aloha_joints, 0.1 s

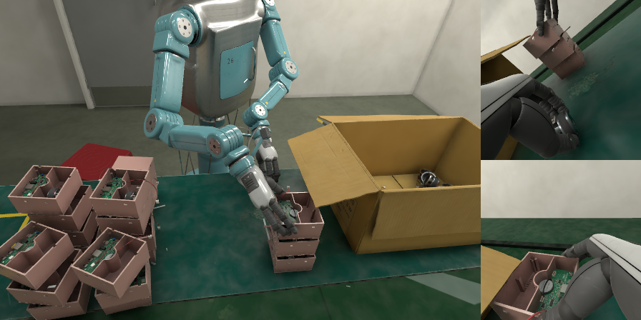R joints 28 35 4 90 -151 55 -115, 631 -432 153, 56 45 -70, 63 -78 0, 96, tips 16 -11 123, 22 107 124, 4 101 125. L joints 56 -18 -91 62 -4 -55 76, 463 -243 29, 25 -19 -95, -84 45 -31, 30, tips 15 -23 124, 22 -69 126, 4 -67 125. Torso joints 276. Camera 816 -886 671, -46 64 -62, 79 61 3
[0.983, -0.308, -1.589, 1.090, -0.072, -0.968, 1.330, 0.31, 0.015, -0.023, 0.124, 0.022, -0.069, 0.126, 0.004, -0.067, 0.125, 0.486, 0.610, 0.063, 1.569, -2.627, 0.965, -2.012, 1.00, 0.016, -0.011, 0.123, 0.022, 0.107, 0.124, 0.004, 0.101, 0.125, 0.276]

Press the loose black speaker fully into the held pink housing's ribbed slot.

[1.000, -0.287, -1.569, 1.172, -0.048, -1.029, 1.300, 0.16, 0.019, -0.058, 0.111, 0.020, -0.043, 0.117, 0.004, -0.059, 0.121, 0.415, 0.659, 0.112, 1.626, -2.573, 0.967, -2.018, 0.87, 0.011, 0.007, 0.125, 0.020, 0.087, 0.129, 0.005, 0.086, 0.125, 0.276]
